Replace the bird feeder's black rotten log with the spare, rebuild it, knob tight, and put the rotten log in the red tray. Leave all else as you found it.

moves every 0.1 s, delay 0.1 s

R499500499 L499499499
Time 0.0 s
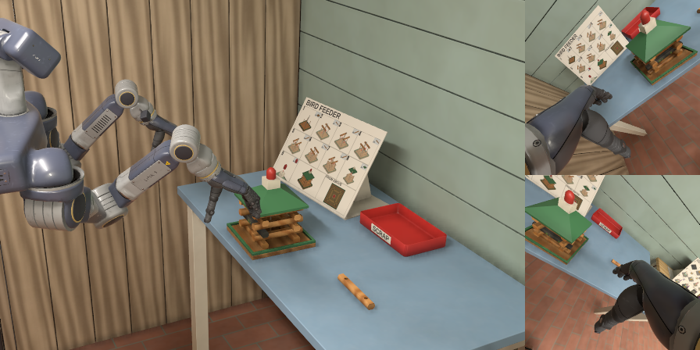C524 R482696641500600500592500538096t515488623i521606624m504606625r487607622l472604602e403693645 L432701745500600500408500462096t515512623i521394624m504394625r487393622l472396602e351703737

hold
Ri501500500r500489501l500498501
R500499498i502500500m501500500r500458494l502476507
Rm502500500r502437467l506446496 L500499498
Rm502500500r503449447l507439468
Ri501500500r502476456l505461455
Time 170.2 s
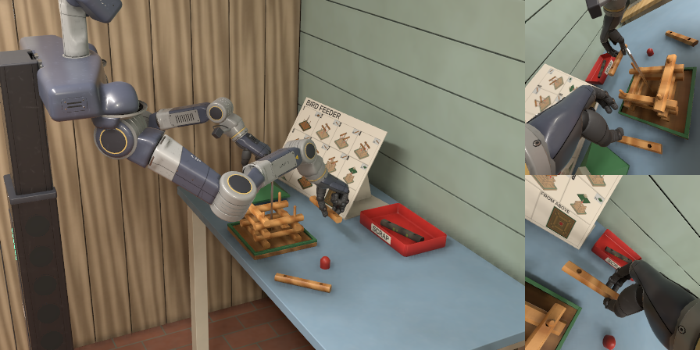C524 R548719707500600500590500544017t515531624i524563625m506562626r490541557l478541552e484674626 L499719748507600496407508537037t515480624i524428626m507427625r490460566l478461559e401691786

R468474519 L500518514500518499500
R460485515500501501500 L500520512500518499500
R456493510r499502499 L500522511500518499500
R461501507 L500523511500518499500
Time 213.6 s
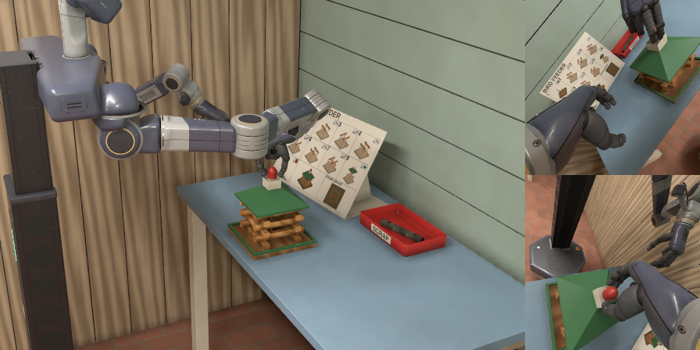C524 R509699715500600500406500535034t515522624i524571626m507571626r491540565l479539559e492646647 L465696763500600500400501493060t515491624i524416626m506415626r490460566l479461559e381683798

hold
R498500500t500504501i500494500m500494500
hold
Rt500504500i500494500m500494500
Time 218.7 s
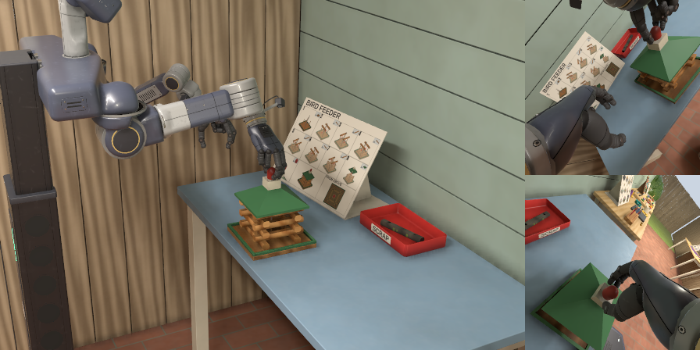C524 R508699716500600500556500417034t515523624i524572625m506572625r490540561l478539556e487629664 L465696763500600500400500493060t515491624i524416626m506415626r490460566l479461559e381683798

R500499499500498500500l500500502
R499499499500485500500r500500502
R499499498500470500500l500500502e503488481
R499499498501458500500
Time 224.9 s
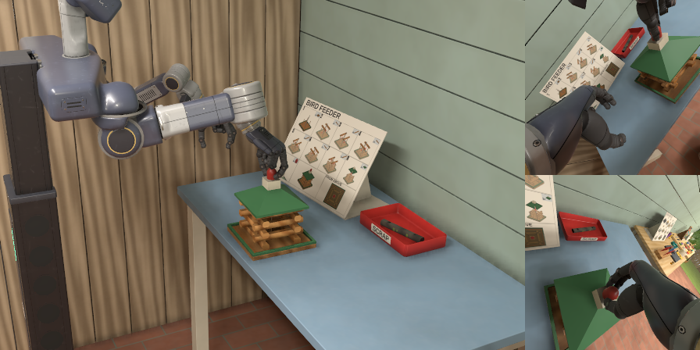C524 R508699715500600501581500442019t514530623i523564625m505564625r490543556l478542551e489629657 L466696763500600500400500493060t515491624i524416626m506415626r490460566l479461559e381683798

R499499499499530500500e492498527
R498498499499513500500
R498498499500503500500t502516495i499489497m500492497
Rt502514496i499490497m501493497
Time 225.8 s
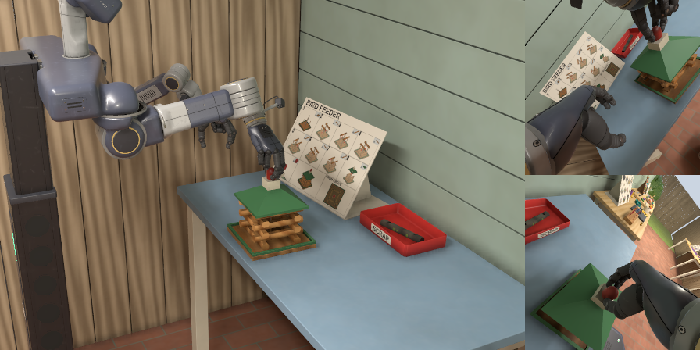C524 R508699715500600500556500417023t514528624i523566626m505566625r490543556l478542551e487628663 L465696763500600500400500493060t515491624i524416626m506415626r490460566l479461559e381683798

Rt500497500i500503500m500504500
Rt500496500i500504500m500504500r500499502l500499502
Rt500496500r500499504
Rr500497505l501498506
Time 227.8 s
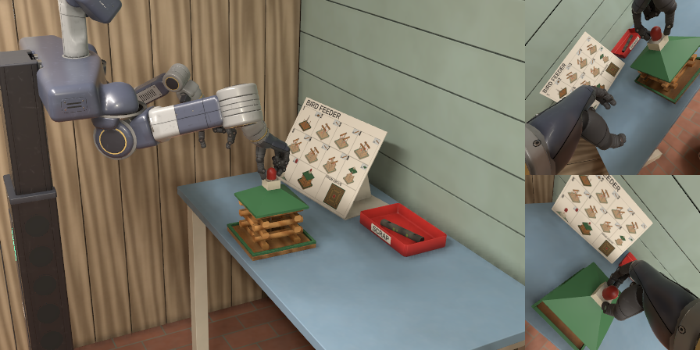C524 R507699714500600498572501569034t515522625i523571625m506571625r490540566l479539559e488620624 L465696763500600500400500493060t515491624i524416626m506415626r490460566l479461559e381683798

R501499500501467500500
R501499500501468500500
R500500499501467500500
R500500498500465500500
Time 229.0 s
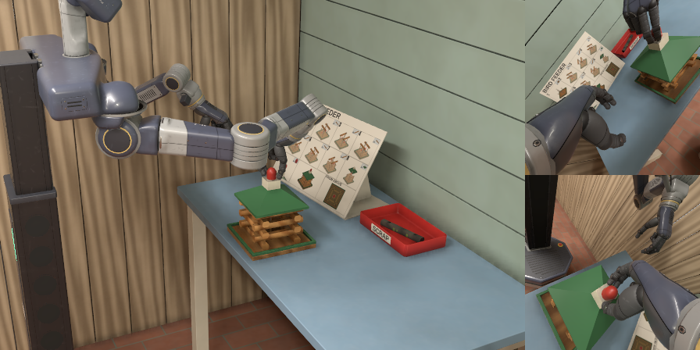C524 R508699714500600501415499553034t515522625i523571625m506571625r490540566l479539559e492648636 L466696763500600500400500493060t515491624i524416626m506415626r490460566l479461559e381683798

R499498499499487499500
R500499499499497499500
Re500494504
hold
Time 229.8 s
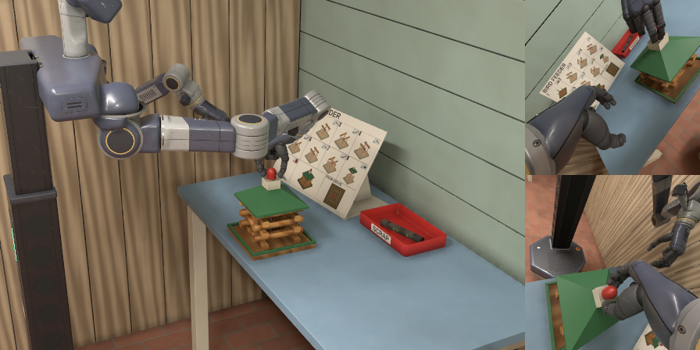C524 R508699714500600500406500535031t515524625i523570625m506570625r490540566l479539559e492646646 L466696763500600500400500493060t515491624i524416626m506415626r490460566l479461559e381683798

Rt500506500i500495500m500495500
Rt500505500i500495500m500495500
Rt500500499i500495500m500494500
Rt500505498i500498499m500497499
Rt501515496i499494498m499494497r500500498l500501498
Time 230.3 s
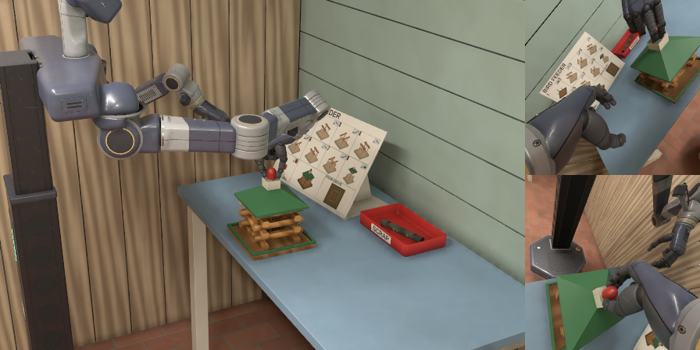C524 R508699714500600500406500535022t515527625i524564626m507565626r490540566l479539559e492646646 L465696763500600500400500493060t515491624i524416626m506415626r490460566l479461559e381683798

Rt502525492i499490496m499490495r500500497
Rt502527491i498488496m499489495l501500497
R498499499500503500500m500488495r500500497l501501498
R498499499500516500500i498488496r500500497l501501498
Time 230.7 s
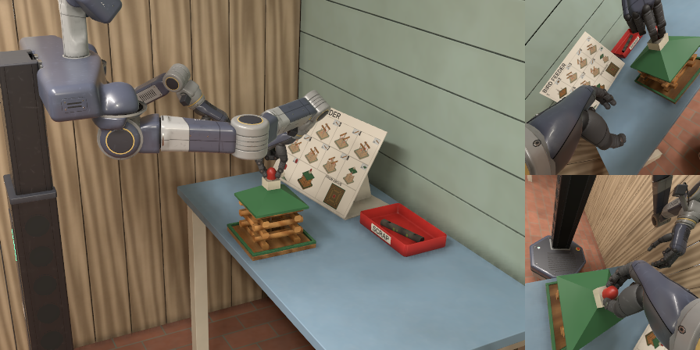C524 R508699714500600500406500535019t516530624i524564625m506565625r490540563l479540557e492646646 L466696763500600500400500493060t515491624i524416626m506415626r490460566l479461559e381683798

R498499499500532500500t502522493i499489497m500489496l500500498
R498499499500543500500t502518495i499492498m500491497r500500497l500500498e497505453
R498499499501549499500t502518494l500500498e494499449
R498499499501551499500t502521493i498491497m499490495r500501497l500500498
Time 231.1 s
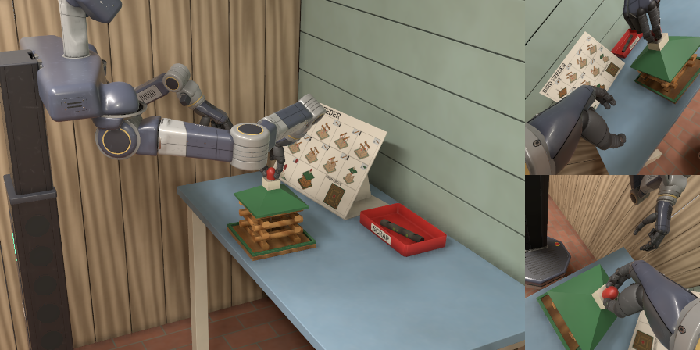C524 R508699714500600499429501571019t515530624i524563625m506565626r491540560l479540554e492648632 L466696763500600500400500493060t515491624i524416626m506415626r490460566l479461559e381683798

R499499500501550500500t503524491i498489496m499488494l500501498e492481463
R499499500501544500500t504525491i498488496m499487494r499501498e493468476
R499499500501539500500t503523492i499490497m500488496r499501498l500501499
R499499500500536500500t503523491m499487495l500501499e495458499
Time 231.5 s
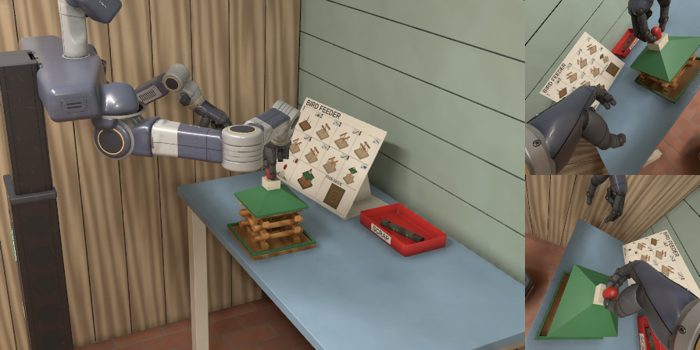C524 R507699714500600499501501600019t515531624i523563625m506565625r490541557l479541552e488636614 L465696763500600500400500493060t515491624i524416626m506415626r490460566l479461559e381683798

R499499500500533500500t503522492m499488495r500501499
R499499500500531500500t503520493i498491497m499489495r500502499e497468512
R499499500500530500500t503517495i498492498m500490496e501490510
R499499499500532500500r500501500e504502511
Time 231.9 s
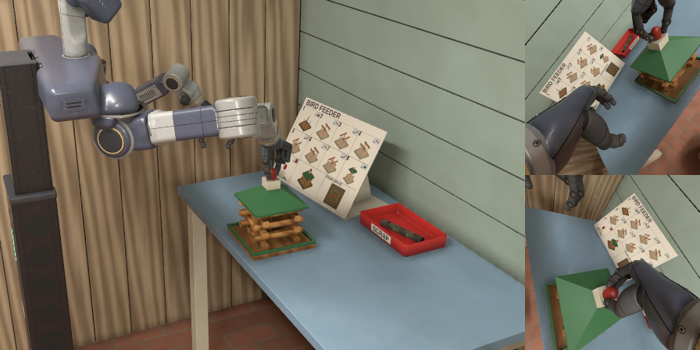C524 R507699714500600499548501588019t515531624i524564625m506565625r490543556l478542551e487623617 L465696763500600500400500493060t515491624i524416626m506415626r490460566l479461559e381683798

R499499499500536500500t503518494i499491497
R499499500500539500500t503521492i498489496m500488495
R499499500500543500500t503524491i498487495m499486494e506496537
R499499500500549500500i498488496
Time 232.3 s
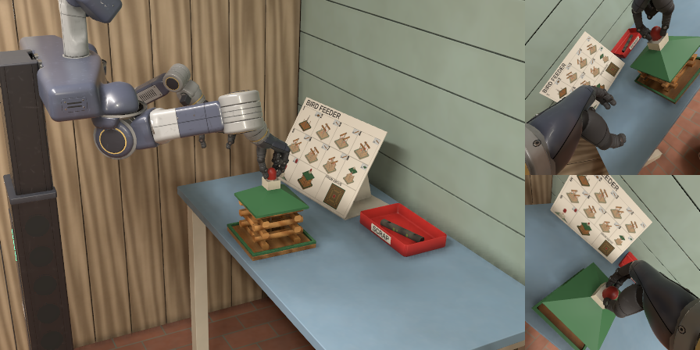C524 R507699715500600499582501557019t515531624i524564625m506565625r490543556l478542551e489623624 L466696763500600500400500493060t515491624i524416626m506415626r490460566l479461559e381683798

R500499500500552500500t503522492i498489496m499487495e504502552
R500499500500553500500t502520493i498490497m500489496
R500499499499553499500t503523492i498489497m500488495
R499499499499552500500t503525491i499488496m500487495e497515545
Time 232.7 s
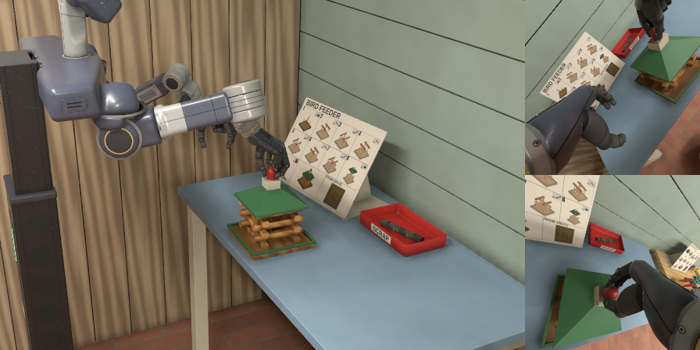C524 R508699715500600500599500484019t515530624i523563625m506565625r490543556l478542551e490624644 L465696763500600500400500493060t515491624i524416626m506415626r490460566l479461559e381683798

R499499499500548500500
R499499498500543500500t503524491i498488496e493507533
R499499498500528500500e493497522
R499499499500511500500
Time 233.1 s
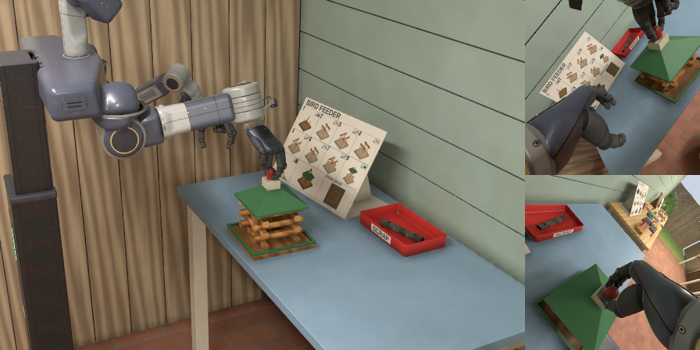C524 R508699715500600500563500422018t515531624i524563625m506565625r490543556l478542551e488629661 L466696763500600500400500493060t515491624i524416626m506415626r490460566l479461559e381683798

Rt502517495i499492498m500490496
Rt502519494i499491497m500489496
Rt502519494
Rt501509498i499496499m499495498
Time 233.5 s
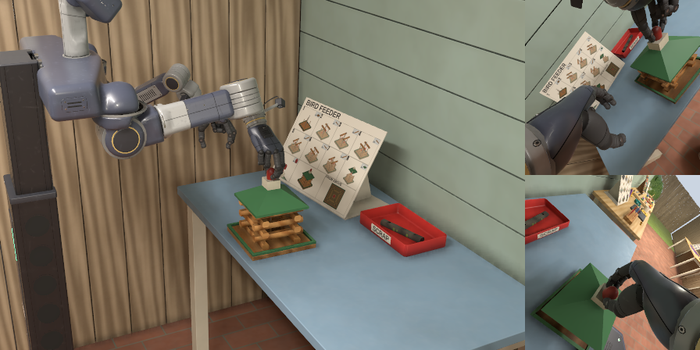C524 R508699715500600500555500417020t516530624i524564625m506565626r490543556l478542551e487628663 L466696763500600500400500493060t515491624i524416626m506415626r490460566l479461559e381683798

R499499499500500500500t499500500i499500500m499500500
Rt500498500i499502500m500502500
Rt500498500i500503500m500503500
Rt500497500i500504500m500504500
Rt500494500i500506500m500505500r500499502l500499501
Ri500504500m500503500r500498506l501498505
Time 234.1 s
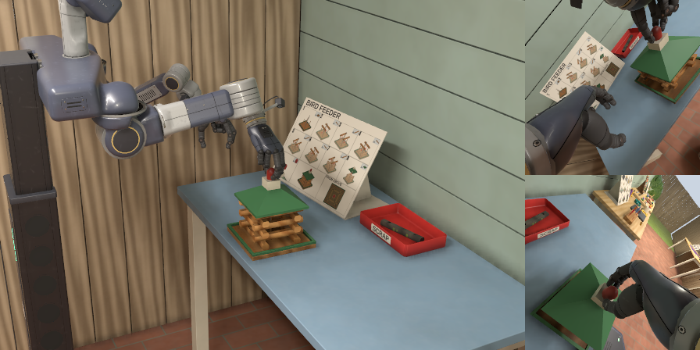C524 R508699715500600500555500417029t515526625i524569625m506570626r490543556l478542551e487628663 L465696763500600500400500493060t515491624i524416626m506415626r490460566l479461559e381683798

Rr500499504l500499503
Rr500498506l501498505
Rr500499505l500499504
hold
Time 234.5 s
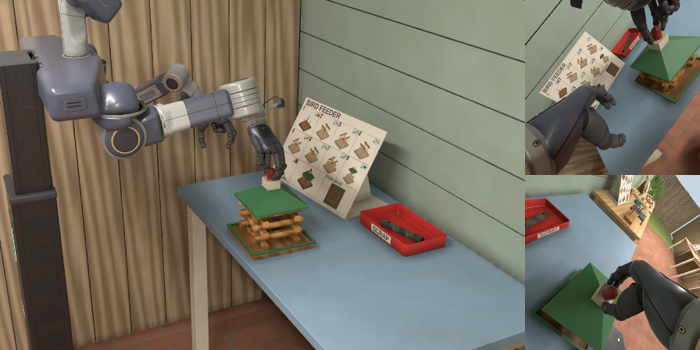C524 R508699715500600500555500417034t515522625i524571625m506572626r490541562l479540556e487628663 L465696763500600500400500493060t515491624i524416626m506415626r490460566l479461559e381683798

hold
R499499499500488500500r500500501l500500501
R499499499500472500500e503490483
R498499498500459500500e503483474
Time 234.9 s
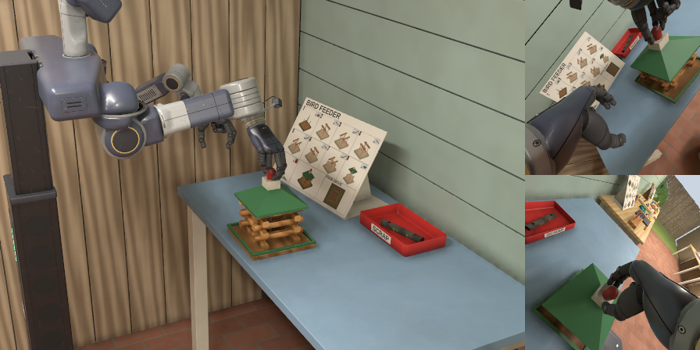C524 R508699715500600500566500425034t515522625i524571625m506572626r490541565l478539559e488628662 L465696763500600500400500493060t515491624i524416626m506415626r490460566l479461559e381683798

R498500497500452500500
R499499497500449500500e503486457
R499499498500448501500
R499500498500448501500e499492451
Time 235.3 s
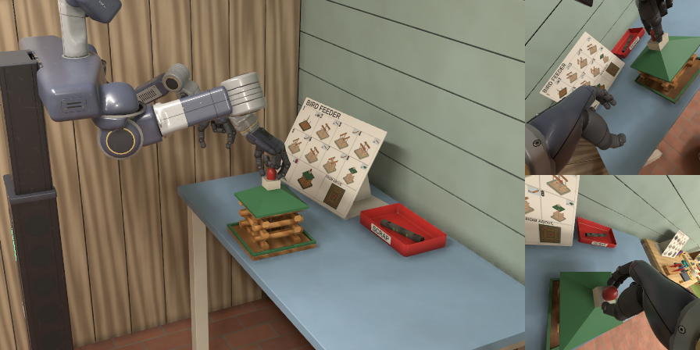C524 R508699715500600499599500488034t515522625i524571625m506572626r490540566l478539559e489621648 L465696763501600500400501493060t515491624i524416626m506415626r490460566l479461559e381683798

R499499498501448500500
R499499498501453500500e495500454
R499499498501459501500e496509462
R500499499501462501500e498520467
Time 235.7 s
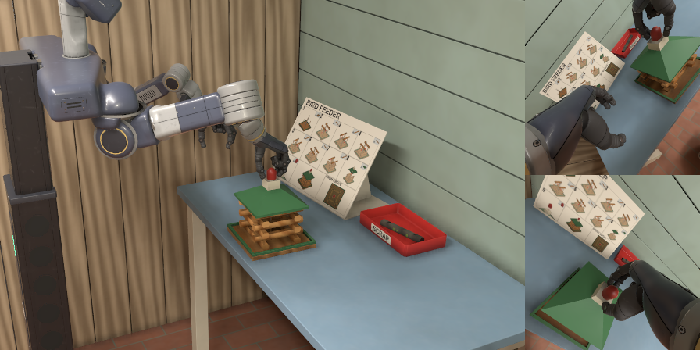C524 R507699714500600498577501564034t515522625i524571625m506572626r490540566l478539559e488620623 L465696763500600500400500493060t515491624i524416626m506415626r490460566l479461559e381683798

R501499499501465500500
R501499499501468500500
R501499500501469500500
R500500499501467500500
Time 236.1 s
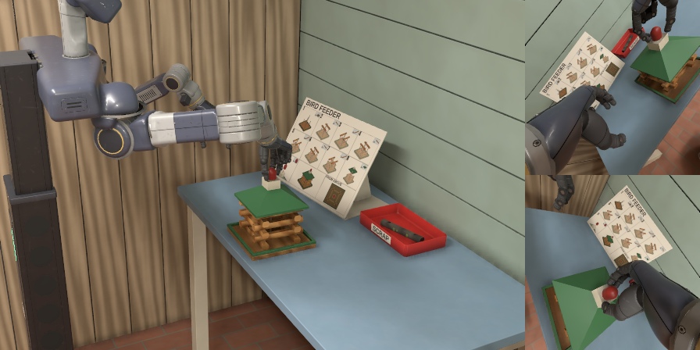C524 R507699714500600499542501591034t515522625i524571625m506572626r490540566l478539559e487627616 L466696763500600500400500493060t515491624i524416626m506415626r490460566l479461559e381683798

R500500499500464500500
R500499499500462500500
R500500499500458500500
R500500499500453500500
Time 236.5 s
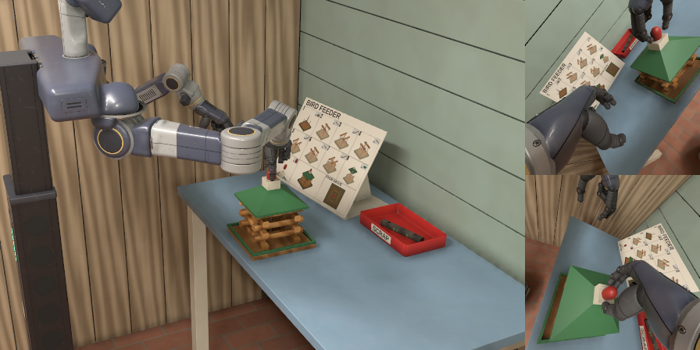C524 R508699714500600500489500599034t515522625i524571625m506572626r490540566l478539559e488642614 L466696763500600500400500493060t515491624i524416626m506415626r490460566l479461559e381683798

R500500500500449500500e510512545
R499500500500448499500
R499499501500452499500e506497555
R499499500499457500500
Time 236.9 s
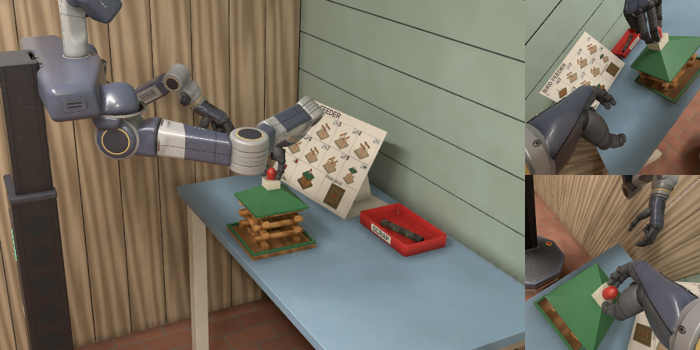C524 R508699714500600500424500565034t515522625i524571625m506572626r490540566l478539559e492649631 L466696763500600500400500493060t515491624i524416626m506415626r490460566l479461559e381683798

R500499499499471499500
R500499499499488499500
hold
hold
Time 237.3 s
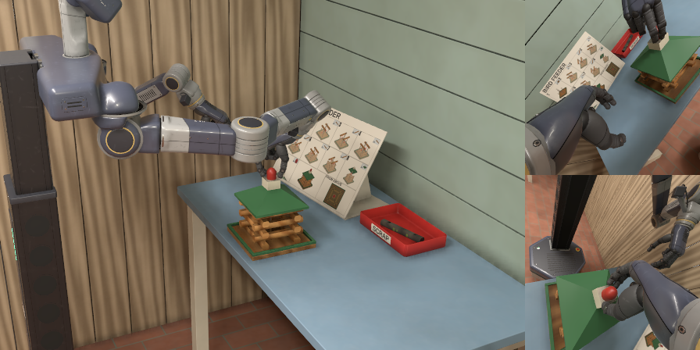C524 R508699714499600500406500535034t515522625i524571625m506572626r490540566l478539559e492648646 L465696763500600500400500493060t515491624i524416626m506415626r490460566l479461559e381683798

hold
hold
R499500500
R499500500
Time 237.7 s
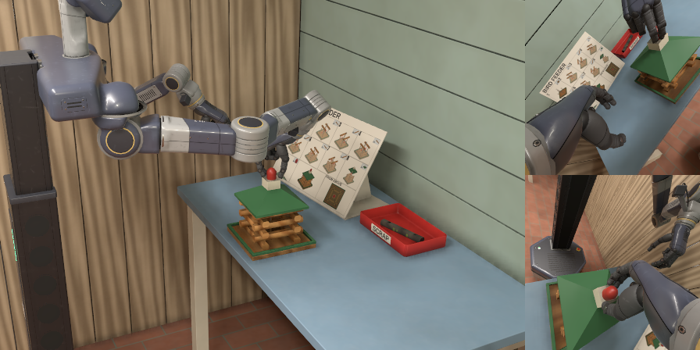C524 R508699714500600499406500535034t515522625i524571625m506572626r490540566l478539559e492648646 L465696763500600500400500493060t515491624i524416626m506415626r490460566l479461559e381683798

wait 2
R498500499t500505500i500495500m500494500
R497500499501500500500
Rt500505500i500495500m500494500
Rt500505500i500495500m500494500
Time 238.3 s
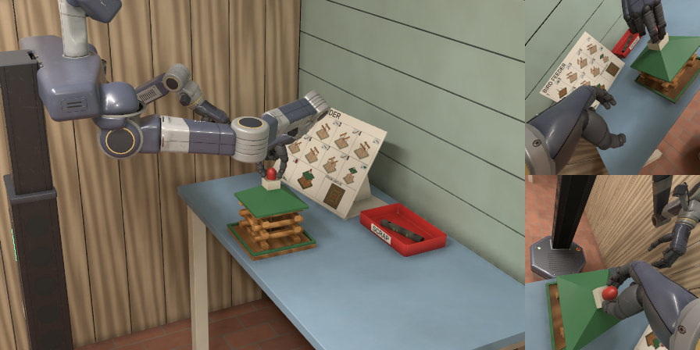C524 R508699714500600500406500535027t515526625i524568626m506567626r490540566l478539559e492648646 L465696763500600500400500493060t515491624i524416626m506415626r490460566l479461559e381683798

Rt499505500i500495500m500494500
Rt499500500i500495500m500499499
Rt500502499i500499499m500497498
Rt501512496i499495498m500493496r500500499l501500499
Rt502522493i498491497m499488496r500500497l501500497
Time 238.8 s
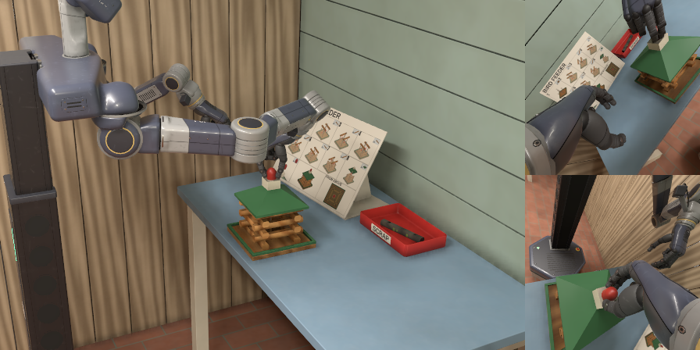C524 R508699714500600500406500535021t515528624i524563625m507564626r490540566l478539559e492648646 L465696763500600500400500493060t515491624i524416626m506415626r490460566l479461559e381683798

R500499499500503500500t501520494m499489496
R499499499500516500500r500500497e501499483
R499499499500532499500t501519494i499491497m500488495r500500497l501501498
R499499499500544499500t501522493i499490497m500487495l501501498e498504453
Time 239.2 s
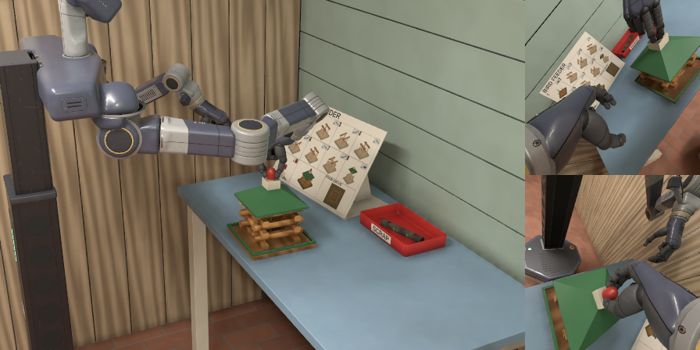C524 R508699714500600499418501557019t516529624i523562625m506564626r490540562l479539556e492649637 L465696763500600500400500493060t515491624i524416626m506415626r490460566l479461559e381683798

R499499499500550500500t502524491i498489496m500486494r500500497l500501498
R499499499501551500500t502526491i498488496r500500497l500500498e492495454
R499499499501550500500t502525491l500500498e491483460
R498499499501545500500r500501497l500500498e492470472
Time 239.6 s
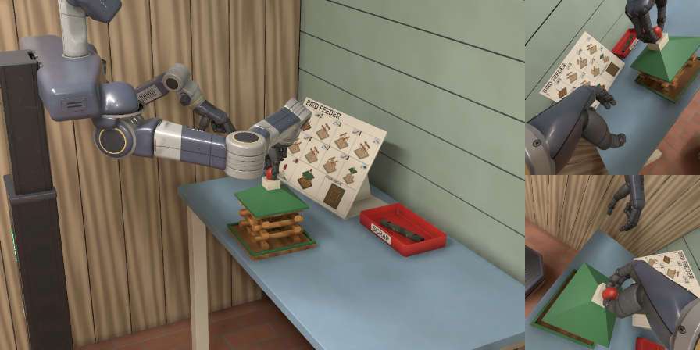C524 R508699714500600499469501595018t515530624i524562625m507564626r490540559l479540553e490648621 L466696763500600500400500493060t515491624i524416626m506415626r490460566l479461559e381683798

R498499499500539500500
R498499499500535500500e496460498
R498499500500533500500t503525491i498489496r499501499l500501499
R498499499500532500500
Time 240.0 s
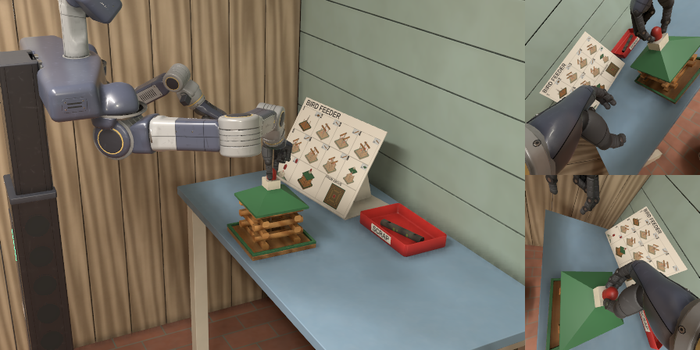C524 R508699715500600500532500595018t515530624i524562625m507564626r490541557l479541552e487629615 L466696763500600500400500493060t515491624i524416626m506415626r490460566l479461559e381683798

R498499499500531500500e500482513
R498499499499533500500
R498499500499536500500
R498499500500539499500
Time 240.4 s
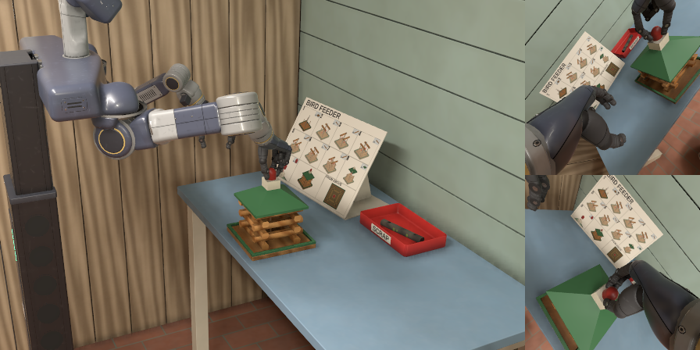C524 R508699714499600500569501572018t515530624i524562625m507564626r490542556l478541551e487623619 L466696763500600500400500493060t515491624i524416626m506415626r490460566l479461559e381683798

R498499500500544499500
R499499501499549500500e507502547
R499499501499552500500e504502554
R499499501499553499500
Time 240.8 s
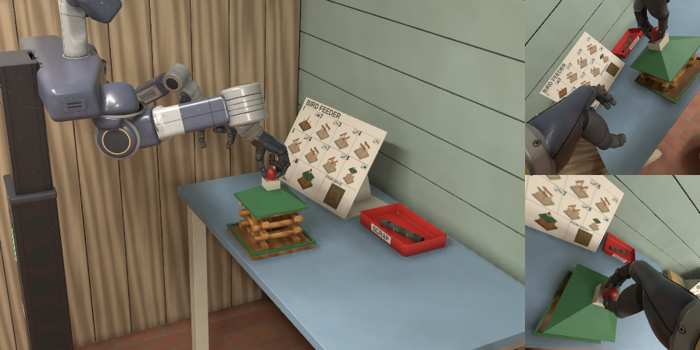C524 R508699715500600500600500503018t515530624i524562625m507564626r490542556l478541551e490623639 L466696763500600500400500493060t515491624i524416626m506415626r490460566l479461559e381683798

R499499501499553500500t504525491r500501499e499512551
R499499501500553500500
R499499501500549500500e495515539
R498499500499542500500e493509533
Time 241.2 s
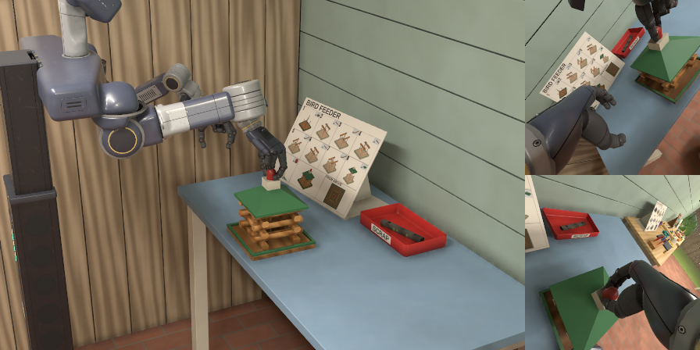C524 R508699715500600501573500432018t515530624i524561625m507564626r490543556l478541551e489628658 L466696763500600500400500493060t515491624i524416626m506415626r490460566l479461559e381683798

R498499501499526500500
R498499501500510500500
hold
hold
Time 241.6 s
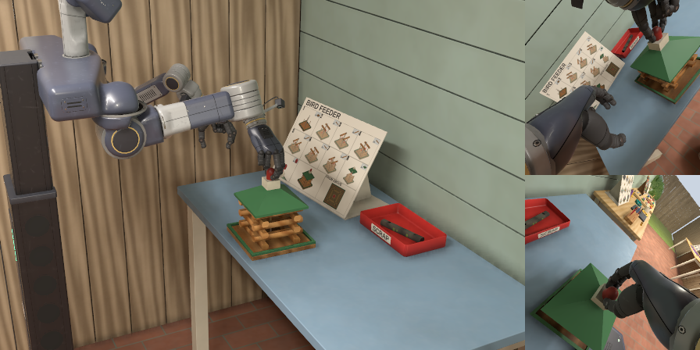C524 R508699715500600500555500417018t515530624i524562625m507564626r490543556l478541551e488629663 L466696763500600500400500493060t515491624i524416626m506415626r490460566l479461559e381683798

Rt503516495i499493498m499491497
Rt500503500i500499500m500498500
Rt500499500i500501500m500501500
Rt500497500i500502500m500502500
Rt500497499i500503499m500503499
Rt500494499i500506499m500506499r500499501l500499501
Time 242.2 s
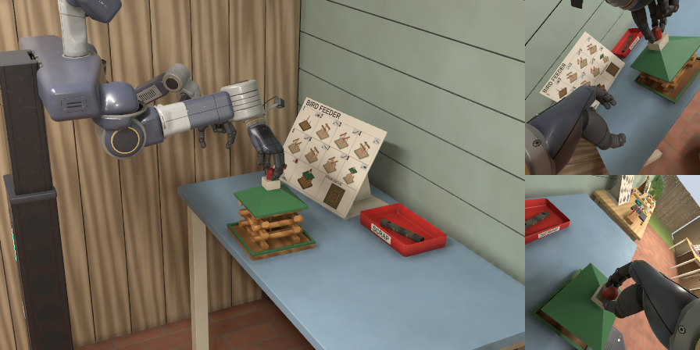C524 R508699715500600500556500417023t515528625i524564625m507566626r490543556l478541551e488629663 L465696763500600500400500493060t515491624i524416626m506415626r490460566l479461559e381683798

Rt500495500i499507500r500497503l501498503
Ri499505501r500498506l501498505
Rt500499501m499500500
Rr500500503
